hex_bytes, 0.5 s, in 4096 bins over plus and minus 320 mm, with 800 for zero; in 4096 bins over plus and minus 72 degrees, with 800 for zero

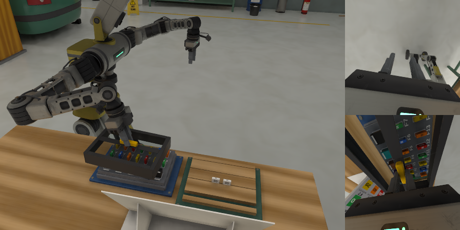R -156 643 801, 28 96 -9, 30 0 95, 16. L 120 590 1481, 0 100 0, -39 0 -92, 41. Base. Camera 790, 1 55 84, 100 -1 0

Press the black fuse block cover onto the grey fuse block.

7AD86B8A47E3804793FEC800800800800800800A0C800800800
